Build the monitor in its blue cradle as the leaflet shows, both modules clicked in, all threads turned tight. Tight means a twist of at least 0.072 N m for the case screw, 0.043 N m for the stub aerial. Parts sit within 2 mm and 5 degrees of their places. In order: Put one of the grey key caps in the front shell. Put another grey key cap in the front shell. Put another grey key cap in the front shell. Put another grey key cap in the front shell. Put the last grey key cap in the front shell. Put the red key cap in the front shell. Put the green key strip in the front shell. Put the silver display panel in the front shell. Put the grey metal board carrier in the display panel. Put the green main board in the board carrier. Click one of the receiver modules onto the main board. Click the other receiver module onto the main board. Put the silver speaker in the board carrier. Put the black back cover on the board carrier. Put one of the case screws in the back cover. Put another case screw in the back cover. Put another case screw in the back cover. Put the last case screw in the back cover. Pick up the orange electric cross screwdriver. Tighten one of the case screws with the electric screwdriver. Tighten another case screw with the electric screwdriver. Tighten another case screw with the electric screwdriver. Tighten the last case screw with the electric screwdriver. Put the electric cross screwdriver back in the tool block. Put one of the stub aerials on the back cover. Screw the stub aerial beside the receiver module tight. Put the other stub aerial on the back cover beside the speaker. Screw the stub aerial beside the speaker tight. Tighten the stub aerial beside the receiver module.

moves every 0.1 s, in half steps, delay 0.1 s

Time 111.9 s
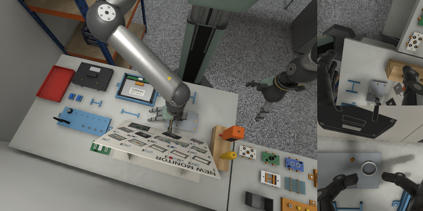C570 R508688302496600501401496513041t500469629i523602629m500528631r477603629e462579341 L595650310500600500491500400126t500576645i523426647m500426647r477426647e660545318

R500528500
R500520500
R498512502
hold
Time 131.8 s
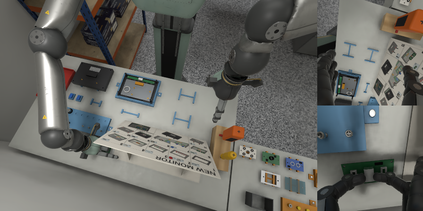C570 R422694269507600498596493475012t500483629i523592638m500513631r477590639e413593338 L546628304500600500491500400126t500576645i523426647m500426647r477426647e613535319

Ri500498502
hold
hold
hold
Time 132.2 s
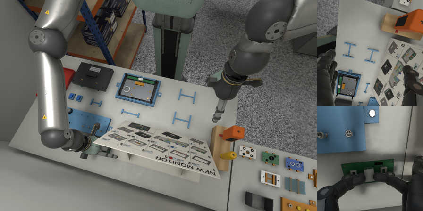C570 R422694269507600498596493475012t500483629i523588641m500513631r477587641e413593338 L546628304500600500491500400126t500576645i523426647m500426647r477426647e613535319

R499500506
hold
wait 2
Rm500493496r500502499
hold
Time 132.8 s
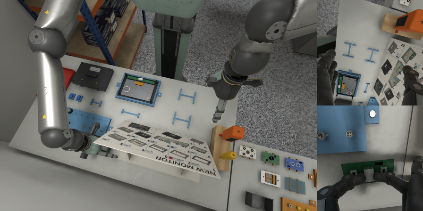C570 R422694269507600498596493475012t500483629i523588641m500513631r477587641e412593338 L546628304500600500491500400126t500576645i523426647m500426647r477426647e613535319

hold
Rr500502499
hold
Rr500502499
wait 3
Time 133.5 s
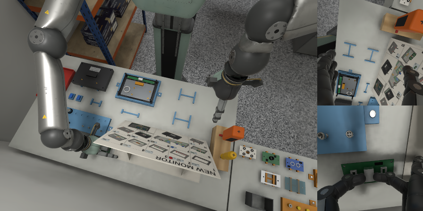C570 R422694269507600498596493475012t500483629i523588641m500513631r477590639e412593338 L546628304500600500491500400126t500576645i523426647m500426647r477426647e613535319

R501492504
R497480505
R478462511
R457446520
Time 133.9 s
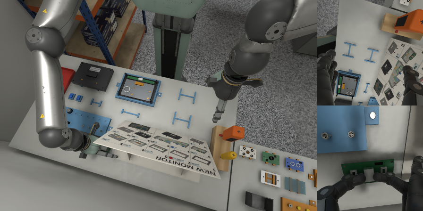C570 R420690270506600498596493475012t500483629i523588641m500513631r477591639e408591340 L546628304500600500491500400126t500576645i523426647m500426647r477426647e613535319

R437440531
R432440544
R456452569500502500500e419474557
R487466589e419476568
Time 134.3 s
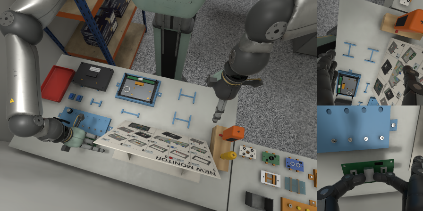C570 R408679280506600498596493474012t500483629i523588641m500513631r477591639e391584350 L545628304500600500491500400126t500576645i523426647m500426647r477426647e613535319

R512480600e431482567
R530492606e445494564
R539496602e459492552
R542496597e467488544
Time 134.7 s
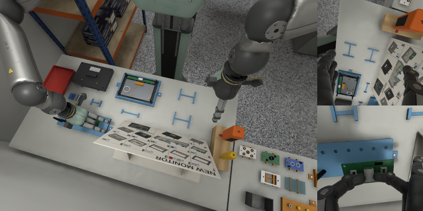C570 R413676302506600497596493474012t500483629i523588641m500513631r477591639e377581365 L545628304500600500491500400126t500576645i523426647m500426647r477426647e613535319

R554498592e478492532
R568502581502502500500
R582504565
R593504557e516500472
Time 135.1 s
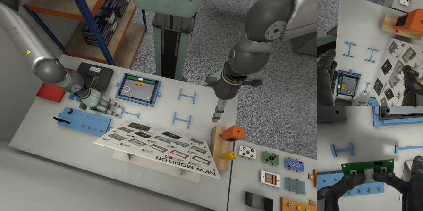C570 R430677321506600498596494473012t500483629i523588641m500513631r477591639e374582369 L545628304500600500491500400126t500576645i523426647m500426647r477426647e613535319

R597504550e527500457
R597504548e536508451
R599506549e546500440
R597506548500500498500e554500439
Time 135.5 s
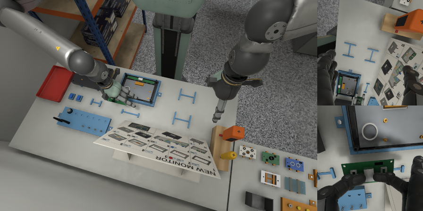C570 R449678330506600498596494473012t500483629i523588641m500513631r477591639e382582358 L545628304500600500491500400126t500576645i523426647m500426647r477426647e613535319

R595506546e562500437
R588510546e568506439
R570518536e557514454
R547524524
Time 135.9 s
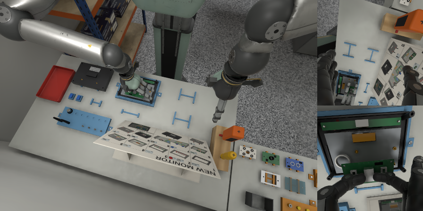C570 R469681339506600497596493473012t500483629i523588641m500513631r477591639e396583346 L546628304500600500491500400126t500576645i523426647m500426647r477426647e613535319

R522516514
hold
hold
R498498502500502500500
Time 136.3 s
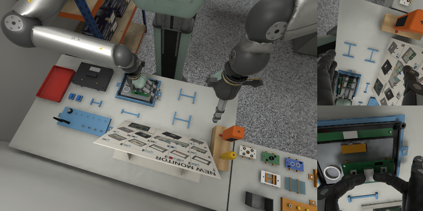C570 R471683340506600497596493473012t500483629i523588641m500513631r477591639e398585344 L545628304500600500491500400126t500576645i523426647m500426647r477426647e613535319

hold
hold
hold
hold
R498500500
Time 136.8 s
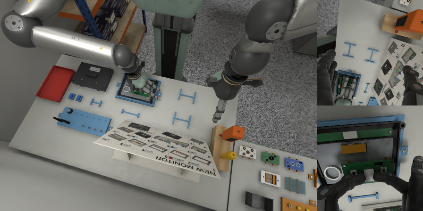C570 R471683340506600497596493472012t500483629i523588641m500513631r477591639e398585344 L546628304500600500491500400126t500576645i523426647m500426647r477426647e613535319

hold
R498498500
hold
hold
R498500502
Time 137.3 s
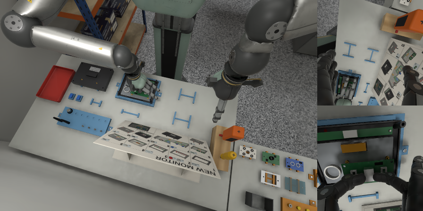C570 R471683339506600497596493472012t500483629i523588641m500513631r477591639e398585344 L546628304500600500491500400126t500576645i523426647m500426647r477426647e613535319

R498506502
R498516502500498502500
R498520502
R498514502
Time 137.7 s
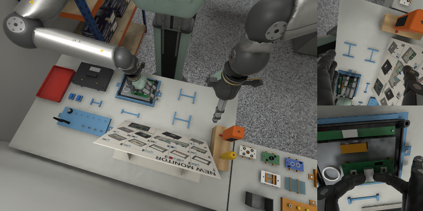C570 R470686339505600498596494473012t500483629i523588641m500513631r477591639e399587344 L546628304500600500491500400126t500576645i523426647m500426647r477426647e613535319

R498508502
R498506502
R498506502
hold
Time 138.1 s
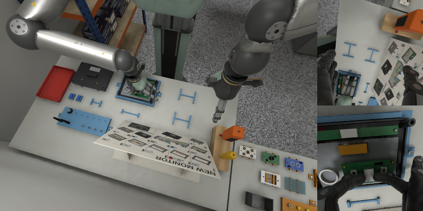C570 R470688339505600498596494473012t500483629i523588641m500513631r477591639e399588345 L546628304500600500491500400126t500576645i523426647m500426647r477426647e613535319

hold
Rt500503498m500495497r500501499
Rt500501499i500501500m500498499
Rt500499500m500501500r500501500
hold
Rt500498500i500500501m500501500r500499501
Rm500502500
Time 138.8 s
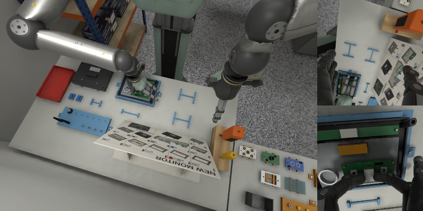C570 R470688339505600498596494473013t500483629i523588640m500513631r477591638e399589345 L546628304500600500491500400126t500576645i523426647m500426647r477426647e613535319

Rt500496500i500499500m500504500
Ri500507495m500505500r500505496
R500498502t500498500i500510493r500508493
Ri500508494
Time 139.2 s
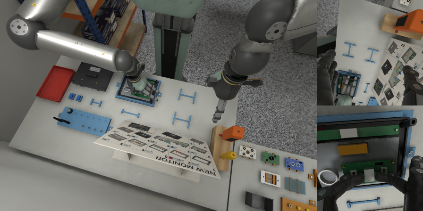C570 R470688339505600498596494473020t500479629i523589640m500517631r477592638e399589345 L546628304500600500491500400126t500576645i523426647m500426647r477426647e613535319

Ri500509493
R498492502i500506495r500505496
R498484502i500507494
R500476502r500505496
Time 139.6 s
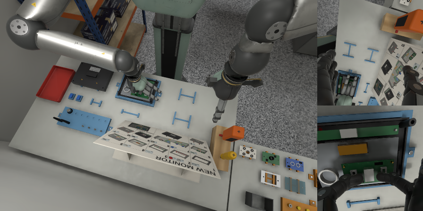C570 R470686339505600498596494473022t500479629i523600632m500519631r477595636e399588345 L546628304500600500491500400126t500576645i523426647m500426647r477426647e613535319

R500474502
R498484502
Rr500504497
Rr500504497
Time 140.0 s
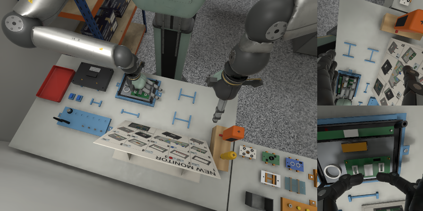C570 R470683339505600498596494473022t500479629i523602629m500519631r477598634e398586344 L546628304500600500491500400126t500576645i523426647m500426647r477426647e613535319

Rr500504496
R498498502r500503497
R500490502r500504496e502488498 L498490502e497490497
R500476502r500503498e502474498 L498474502e497476497
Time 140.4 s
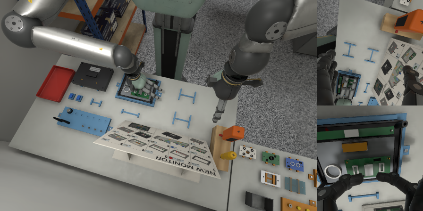C570 R470682339505600498596494473022t500479629i523602629m500519631r477599632e398585344 L546628304500600500491500400126t500576645i523426647m500426647r477426647e613535319

R500460502e502462500 L498460502e498462498
R499450504r500503497e500454500 L499450504e498456500
R498448502e500454500 L499448504e498456500
R498456502e500458500 L499454504e498460498
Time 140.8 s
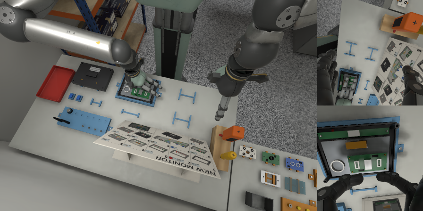C570 R470674339505600498596494473022t500479629i523602629m500519631r477602630e398575344 L545619304500600500491500400126t500576645i523426647m500426647r477426647e613525319

R498458502e500460500 L498458502e498460498
R498464502e500464500 L500464502e497464497
R498462502e500464500 L500462502e497462497
R498462502e500462500 L499460504e497462497
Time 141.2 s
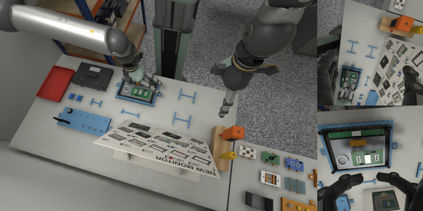C570 R470665339505600498596494473022t500479629i523602629m500519631r477603629e398567344 L546610304500600500491500400126t500576645i523426647m500426647r477426647e614517319

R500464502e500464500 L499462504e497462497
R498472502e502470502 L498472502e494466493
L498486502
hold
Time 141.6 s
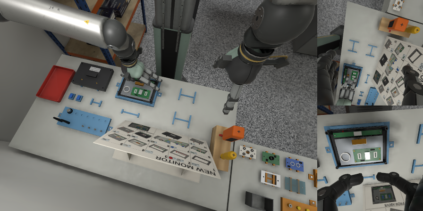C570 R470658339505600498596494473022t500479629i523602629m500519631r477603629e399560344 L546603304500600500491500400126t500576645i523426647m500426647r477426647e613510319

hold
R500496502
hold
R497498503t500502500m500498500
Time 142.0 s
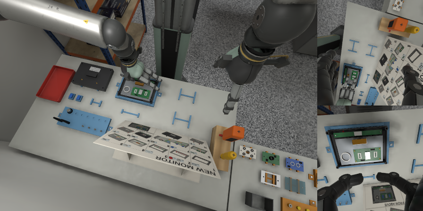C570 R470658339505600498596494473022t500479629i523602629m500519631r477603629e398561344 L546604304500600500491500400126t500576645i523426647m500426647r477426647e613511319

R478504501m500498499r500499501
R453514500t500503499i500496503m500495498r500495504
R428522500500502502500t500499500i500500499m500499500r500500501
R412526499t500501499i500499500m500498499r500500501
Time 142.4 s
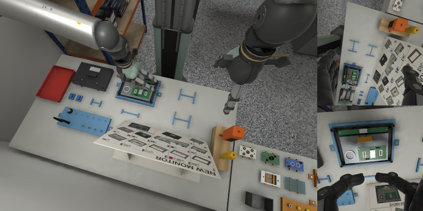C570 R461661339505600498596495472017t500481628i523600631m500515630r477600631e391561350 L546604304500600500491500400126t500576645i523426647m500426647r477426647e613511319

R402530502500500502500t500501501i500503498m500502501r500503498e436492564
R402530500i500501500
R401530498500500502500i500501500
R403530499
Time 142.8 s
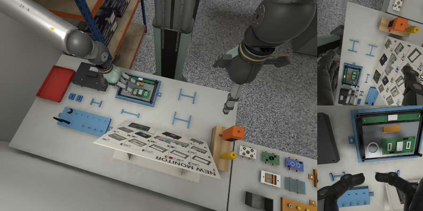C570 R437669338503600499596496472018t500481629i523602629m500517630r477603629e378560364 L545603304500600500491500400126t500576645i523426647m500426647r477426647e613510319

R403528499500500502500
R403528499i500501499e470492550
R405530499498500502500e475490543
R403530497
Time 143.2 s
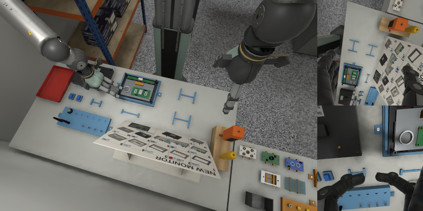C570 R418675338502600499596498472018t500482629i523602630m500517630r477603629e371558376 L545603304500600500491500400126t500576645i523426647m500426647r477426647e613510319

R401530498500502502500
R403528499
R405528499500500502500
R409530498
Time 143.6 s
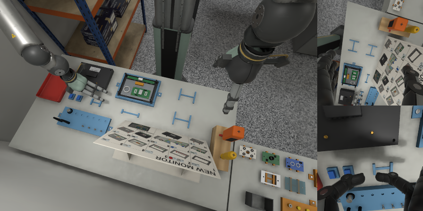C570 R394683337501600500596499472018t500482629i523602630m500517630r477603629e367558384 L545603304500600500491500400126t500576645i523426647m500426647r477426647e613511319

R426528500500500502500e500504502
R449524499
R475512497498500502500
hold
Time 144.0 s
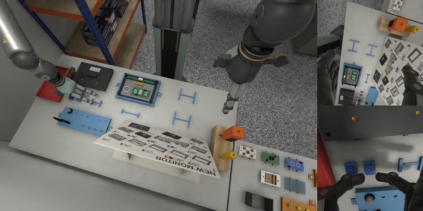C570 R384687337501600500596499472018t500482629i523602630m500517630r477603629e367559385 L545603304500600500491500400126t500576645i523426647m500426647r477426647e613510319

hold
hold
hold
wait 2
R504498501
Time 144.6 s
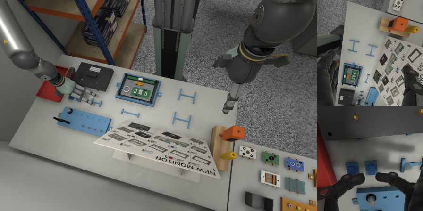C570 R384687337500600500596500472018t500482629i523602630m500517630r477603629e367559385 L545603304500600500491500400126t500576645i523426647m500426647r477426647e613510319

R504498501
hold
hold
R502514498
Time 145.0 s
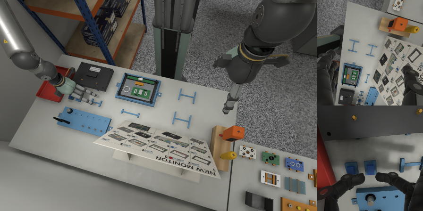C570 R384687337500600500596500472018t500482629i523602630m500517630r477603629e367559385 L545603304500600500491500400126t500576645i523426647m500426647r477426647e613510319

R503528495500498500500
R503528497
R502520500
R502510502
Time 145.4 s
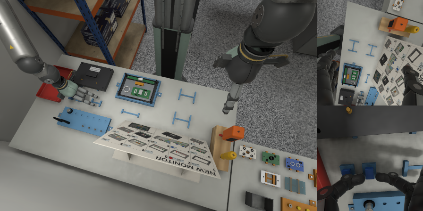C570 R385693336500600500596500473018t500482629i523602630m500517630r477603629e369563382 L545603304500600500491500400126t500576645i523426647m500426647r477426647e613510319

hold
hold
hold
Rt500502500i500501499m500498500
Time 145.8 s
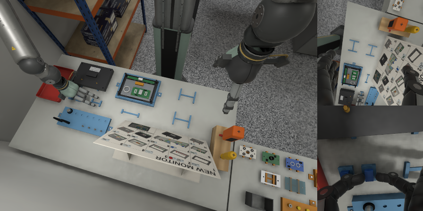C570 R385693336500600500596500473018t500482629i523602630m500517630r477603629e370563382 L545603304500600500491500400126t500576645i523426647m500426647r477426647e613510319

Rt500505500m500495500
hold
Rt500504500m500495500
Rt500499500m500499500
Rt500502498i500501499m500495497r500499501
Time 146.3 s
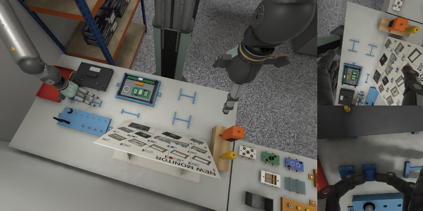C570 R385693336500600500596500473011t500485630i523601631m500513631r477603629e369563382 L545603304500600500491500400126t500576645i523426647m500426647r477426647e613510319

Rt500503497i500499500m500494497r500498502
Ri500499501r500497502
Rt500504498r500497502
Ri500501499m500494498r500498502
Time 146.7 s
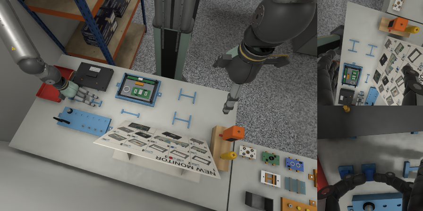C570 R385693336500600500596500473010t500485629i523598633m500512630r477599632e370563382 L545603304500600500491500400126t500576645i523426647m500426647r477426647e613510319

Rt500505498m500493497r500496503
Ri500505495r500504496
hold
hold
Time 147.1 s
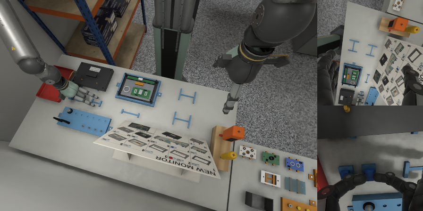C570 R385693336500600500596500473010t500485629i523603629m500512630r477602629e370563382 L545603304500600500491500400126t500576645i523426647m500426647r477426647e613510319

R500500502
Rt500505497
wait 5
R500486502
R500470502
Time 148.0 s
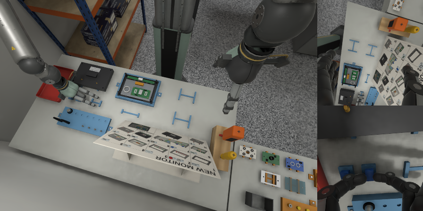C570 R385693336500600500596500473010t500485629i523604628m500512630r477603628e369563382 L545603304500600500491500400126t500576645i523426647m500426647r477426647e613510319

R502448500
R511436502
R544440502e494474501
R577458503e504484481
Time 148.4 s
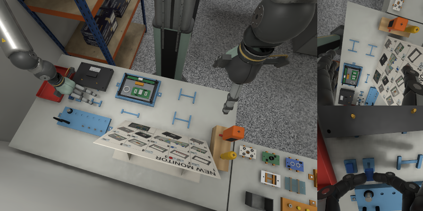C570 R389680336500600500596500473010t500485629i523604628m500512630r477603628e367557386 L545603304500600500491500400126t500576645i523426647m500426647r477426647e613510319

R597478503
R601494504
R606498505
R606498505
